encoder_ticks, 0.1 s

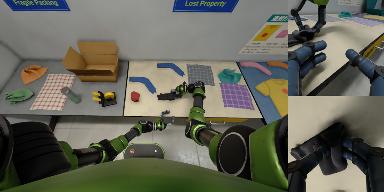R joints 21 16 65 58 -85 82, 571 -265 831, 11 28 -95, -35 -89 -30, 16, tips 0 -17 146, 12 16 147, -12 16 147. L joints -46 0 56 117 -51 -40, 384 -208 849, 65 -75 -9, -75 -66 0, 32, tips 0 25 145, 12 -24 146, -12 -24 147. Torso joints 725. Base. Head 0 62. Camera 97 -2 1712, 47 0 -88, 0 -100 0
2286,2230,2783,2706,1086,2983,16,0,-17,146,12,16,147,-12,16,147,1529,2049,2681,3383,1473,1597,32,0,25,145,12,-24,146,-12,-24,147,725,0,0,2048,2048,2754

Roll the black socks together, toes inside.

2268,2229,2802,2675,1089,3009,7,0,-12,146,12,10,147,-12,11,147,1529,2049,2681,3383,1473,1597,32,0,26,145,12,-24,147,-12,-24,146,725,0,0,2048,2050,2754
